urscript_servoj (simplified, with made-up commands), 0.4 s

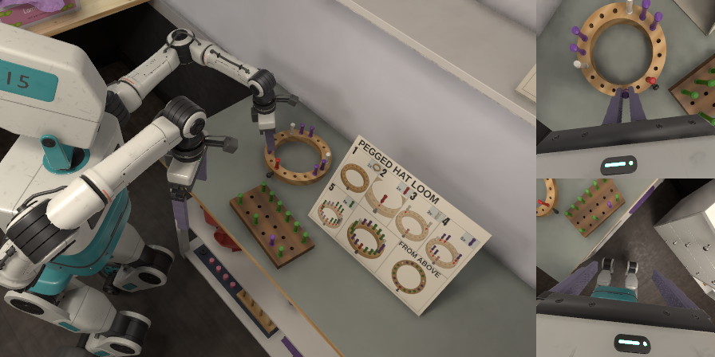R joints 149 10 -112 77 -32 97 -120, 371 -25 316, 0 0 -100, 0 -100 0, 128. L joints 110 69 -103 98 91 -87 42, 489 405 70, 17 4 -98, 23 -97 0, 14. Torso joints 213. Base. Camera 590 -592 1178, -6 61 -79, 98 19 8
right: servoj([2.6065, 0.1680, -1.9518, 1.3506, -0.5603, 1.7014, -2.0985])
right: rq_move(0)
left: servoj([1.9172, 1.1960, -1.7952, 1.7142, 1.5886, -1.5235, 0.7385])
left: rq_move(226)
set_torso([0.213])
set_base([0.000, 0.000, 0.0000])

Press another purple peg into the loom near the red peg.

right: servoj([2.6041, 0.1644, -1.9523, 1.3450, -0.5606, 1.7033, -2.1001])
left: servoj([1.8844, 1.2060, -1.8047, 1.7240, 1.5721, -1.4870, 0.7405])
left: rq_move(255)
set_base([0.000, 0.000, -0.0002])
